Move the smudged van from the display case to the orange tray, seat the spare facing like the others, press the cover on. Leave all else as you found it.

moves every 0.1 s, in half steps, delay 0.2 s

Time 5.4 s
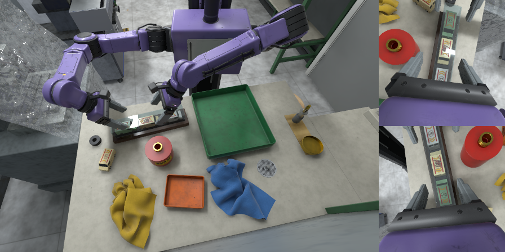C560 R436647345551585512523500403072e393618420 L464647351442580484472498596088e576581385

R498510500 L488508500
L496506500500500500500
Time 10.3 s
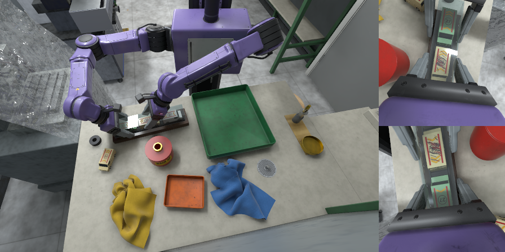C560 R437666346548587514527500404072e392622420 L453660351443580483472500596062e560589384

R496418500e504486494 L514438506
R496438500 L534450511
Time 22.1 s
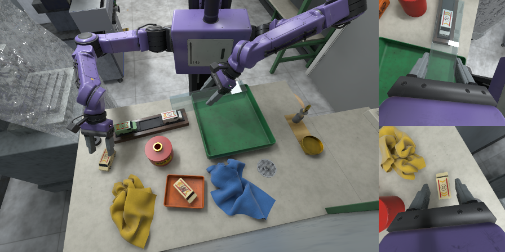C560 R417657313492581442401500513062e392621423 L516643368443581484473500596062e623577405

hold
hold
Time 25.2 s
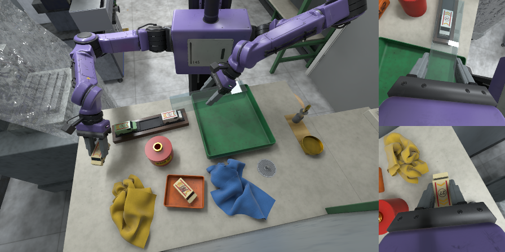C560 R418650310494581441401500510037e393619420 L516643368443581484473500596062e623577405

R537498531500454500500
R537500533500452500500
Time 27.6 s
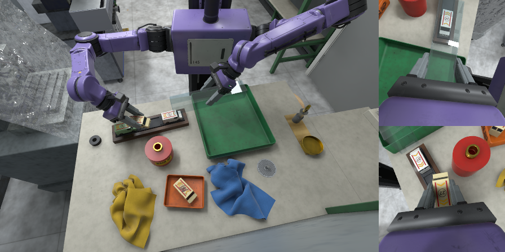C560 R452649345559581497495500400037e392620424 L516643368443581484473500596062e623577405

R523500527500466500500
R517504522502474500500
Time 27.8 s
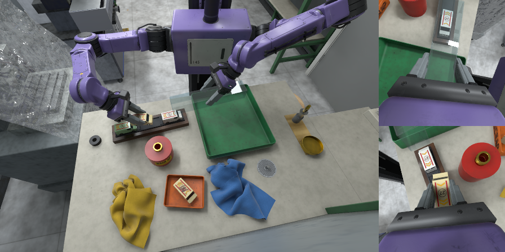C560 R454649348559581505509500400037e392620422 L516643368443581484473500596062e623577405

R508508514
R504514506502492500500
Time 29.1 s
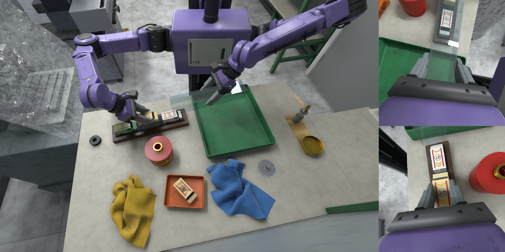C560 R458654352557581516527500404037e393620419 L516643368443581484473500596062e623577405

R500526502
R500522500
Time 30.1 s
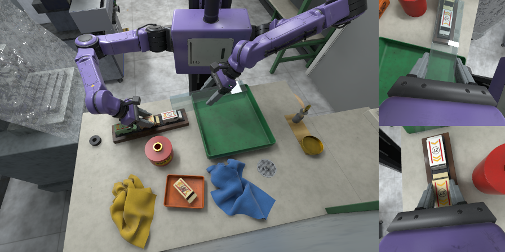C560 R458662352557580516527500404037e393621420 L516643368443581484473500596062e623577405

hold
R500496502
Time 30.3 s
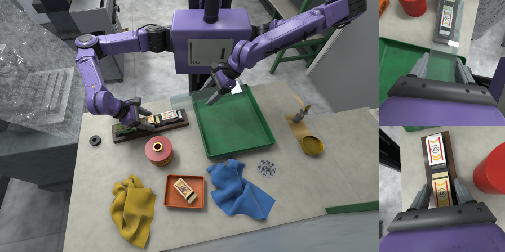C560 R458663352557581516527500404060e393622420 L516643368443581484473500596062e623577405

R494486500
R486472496
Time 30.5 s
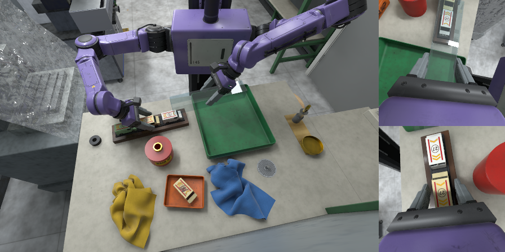C560 R458663352557581516527500404060e393622420 L516643368443581484473500596062e623577405

R474454493 L498498500
R466440491 L494500500
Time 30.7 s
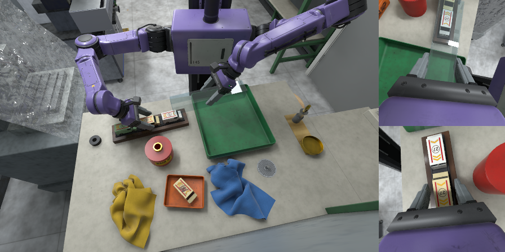C560 R458662352557581516527500404060e393621420 L516643368443581484473500596062e623577405

R460434489 L480502495
R452434485 L460504489
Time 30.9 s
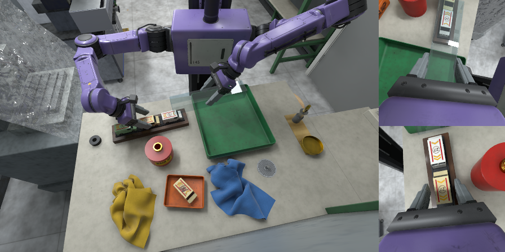C560 R456659352557581516527500404060e393621420 L516643368443581484473500596062e623577405

R439432482 L429506480
R425428478 L405508472
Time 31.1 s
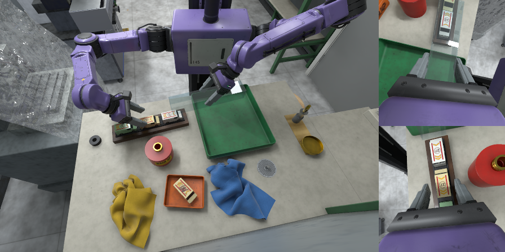C560 R452652351557581516527500404060e393619420 L514643368443581484473500596062e622577405

R417422476 L387512469
R413418474 L379512467e379492453
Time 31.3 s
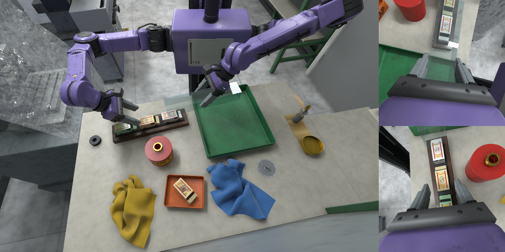C560 R446646349557581516527500404060e393618420 L508644366443581484473500596062e617576402

R419422476 L377512467e377500457
R429432480 L375512465e377510463
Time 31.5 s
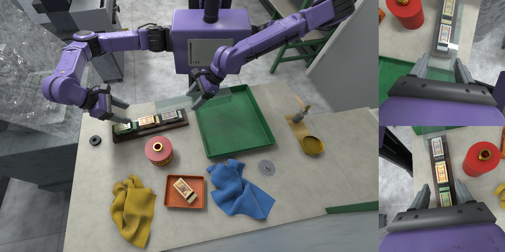C560 R439639347557581516527500404060e394616419 L498645363444581484473500596062e608574397

R450452485 L375512465
R468470491 L375512465
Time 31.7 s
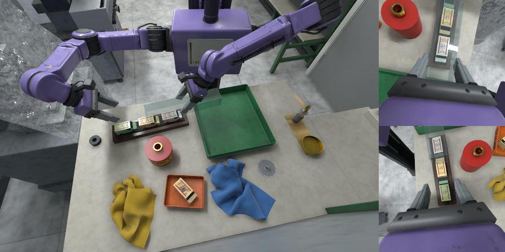C560 R432633345557581516527500404060e395613417 L488646360444581485473500596062e597574393

R486484494 L377510467
R494494498 L383510467
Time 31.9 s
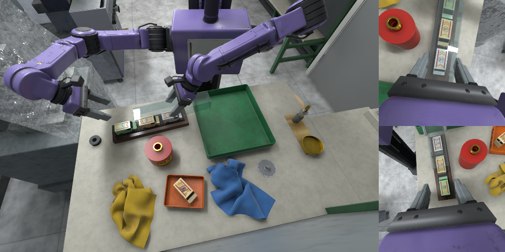C560 R428628344557581516527500404060e397610415 L477648357444581485473500596062e587576390

L399510473
L419510478
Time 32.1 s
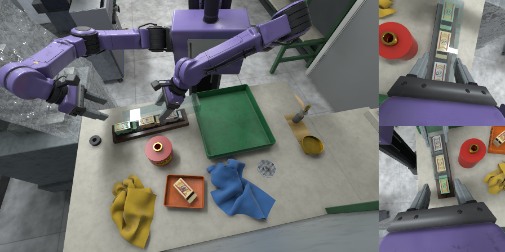C560 R426627343557581516527500404060e397609414 L467649354444581485473500596062e577579387

L450510485
L474510491
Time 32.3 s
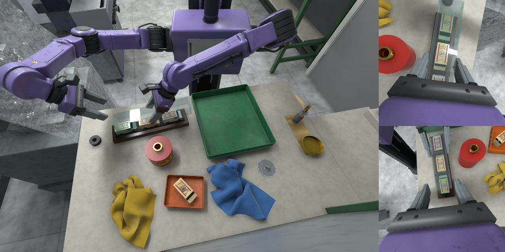C560 R426627343557581516527500404060e398609414 L458650352443581485473499596062e568583385

L492510496e488502502
L500510498
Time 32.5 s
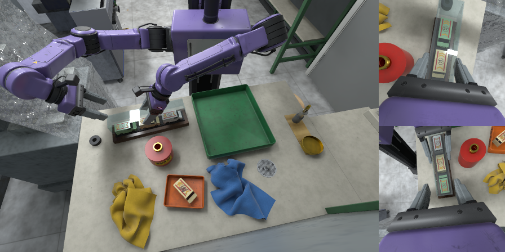C560 R426627343557581516527500404060e398609414 L453651351443581484473500596062e563586385

hold
L500504500
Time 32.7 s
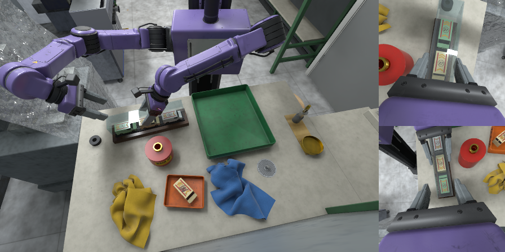C560 R426627343557581516527500404060e398609414 L453652350443581484473500596062e562587385

hold
hold
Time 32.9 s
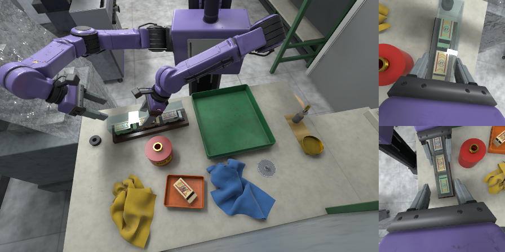C560 R426627343557581516527500404060e397609414 L453652350443581484473500596062e562587385

hold
L500494502
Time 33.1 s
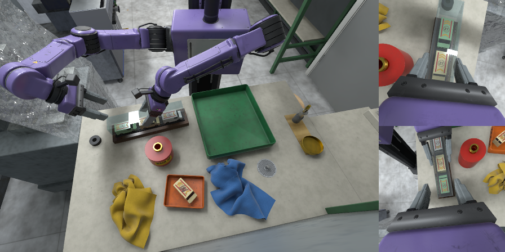C560 R426627343557581516527500404060e397609414 L453653350443581484473500596062e561587385

L500494504500500498500
L498506504502500496500
L498524502502500494500
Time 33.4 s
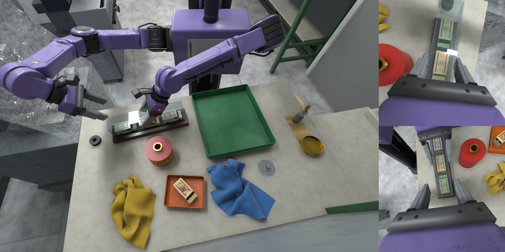C560 R426627343557581516527500404060e397609414 L453653350443581484473500596062e561587385

L498532500
L500530500
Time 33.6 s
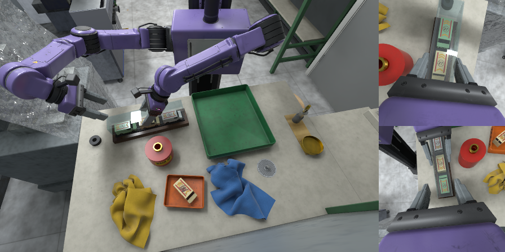C560 R426627343557581516527500404060e397609414 L453653351444581484473500596062e561587385

L504520500
L510512504
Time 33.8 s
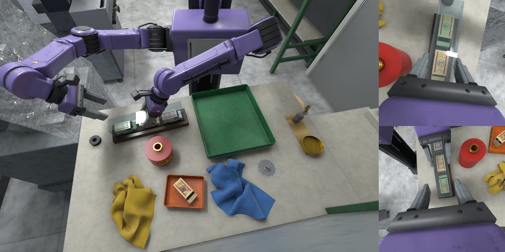C560 R426627343557581516527500404060e397609414 L452656351445582485473500596062e560588385

L510508504
L506508502498500504500
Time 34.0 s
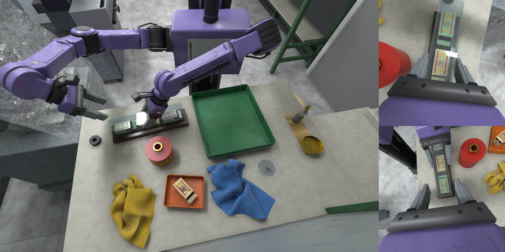C560 R426627343557581516527500404060e397609414 L453658351445582485473500596062e559589384

L504510502
L504512502498500504500
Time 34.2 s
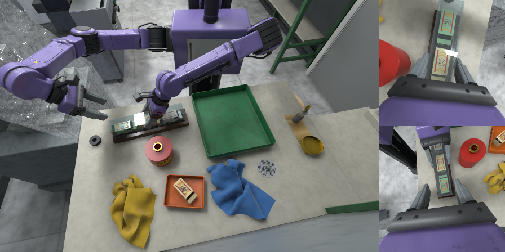C560 R426627343557581516527500404060e397609414 L453658351445582484473500596062e560589384

L502508502500500502500
hold
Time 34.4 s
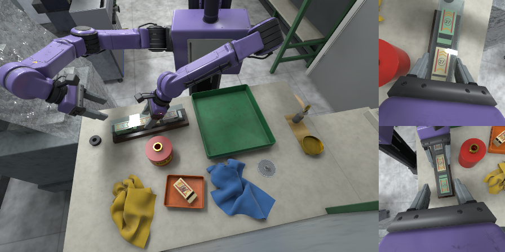C560 R426627343557581516527500404060e397609414 L453659351443581484473500596062e561589384

hold
hold
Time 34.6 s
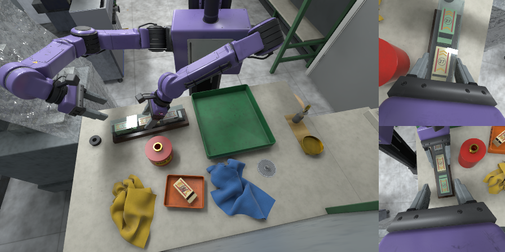C560 R426627343557581516527500404060e397609414 L453660351443581484473500596062e561589384

L502506502
L502512500
L502516500
L502520500
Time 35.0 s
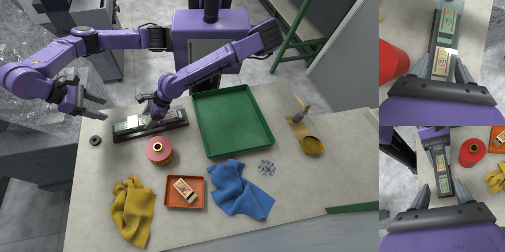C560 R426627343557581516527500404060e397609414 L453660351443581484473500596062e561589384

hold
hold
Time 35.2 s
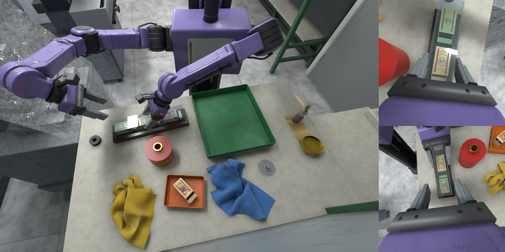C560 R426627343557581516527500404060e397609414 L453660351443581484473500596062e561589383

L502512500
L502504502
